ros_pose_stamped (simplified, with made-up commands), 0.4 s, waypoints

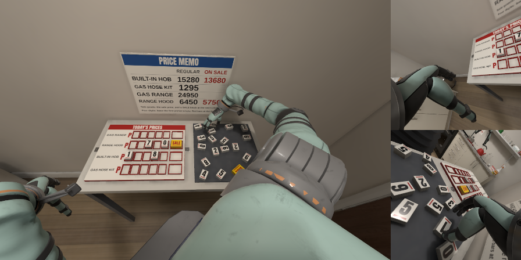R 351 -518 57, 0 1 -100, 36 93 1, 48, tips 13 9 104, 18 69 105, 3 70 105. L 396 81 218, 0 0 -100, -100 0 0, 81, tips 13 10 103, 18 -89 104, 3 -90 105. Base. Head -47 47. Camera 79 -61 632, 42 -50 -76, -73 -69 5
right_pose: {position: {x: 0.3507, y: -0.5183, z: 0.0567}, orientation: {x: 0.181, y: 0.983, z: 0.003, w: 0.001}}
right_gripper: {position: 0.0481}
right_thumb: {thumb_x: 0.0126, thumb_y: 0.0089, thumb_z: 0.1045}
right_index: {index_x: 0.0180, index_y: 0.0691, index_z: 0.1052}
right_middle: {middle_x: 0.0031, middle_y: 0.0701, middle_z: 0.1048}
left_pose: {position: {x: 0.3959, y: 0.0814, z: 0.2180}, orientation: {x: 0.707, y: -0.707, z: -0.002, w: 0.000}}
left_gripper: {position: 0.0806}
left_thumb: {thumb_x: 0.0128, thumb_y: 0.0103, thumb_z: 0.1033}
left_index: {index_x: 0.0178, index_y: -0.0890, index_z: 0.1043}
left_middle: {middle_x: 0.0034, middle_y: -0.0895, middle_z: 0.1053}
base: {forward: 0.0000, left: 0.0000, turn_left: 0.000}
head: {pan: -0.816, tilt: 0.813}

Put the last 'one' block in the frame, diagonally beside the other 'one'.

right_pose: {position: {x: 0.3501, y: -0.5216, z: 0.0323}, orientation: {x: 0.190, y: 0.982, z: -0.001, w: -0.002}}
right_gripper: {position: 0.0483}
right_thumb: {thumb_x: 0.0127, thumb_y: 0.0083, thumb_z: 0.1045}
right_index: {index_x: 0.0180, index_y: 0.0686, index_z: 0.1052}
right_middle: {middle_x: 0.0031, middle_y: 0.0704, middle_z: 0.1048}
left_pose: {position: {x: 0.3965, y: 0.0816, z: 0.2178}, orientation: {x: 0.707, y: -0.707, z: -0.002, w: 0.000}}
